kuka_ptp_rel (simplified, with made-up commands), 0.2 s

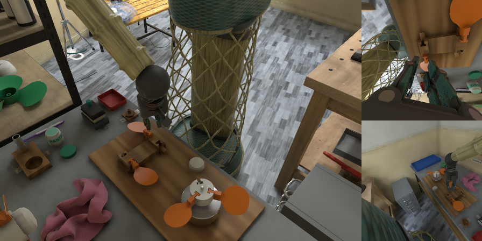R joints 104 3 49 98 -64 -68 -150, 583 82 157, -26 -28 -93, 74 -67 0, 23. Torso joints 830. Base. Camera 1075 487 775, -61 -37 -70, -50 86 -1

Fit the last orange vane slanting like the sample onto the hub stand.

PTP_REL {A1 1.29, A2 1.34, A3 -2.36, A4 5.90, A5 -7.74, A6 1.56, A7 -9.40}
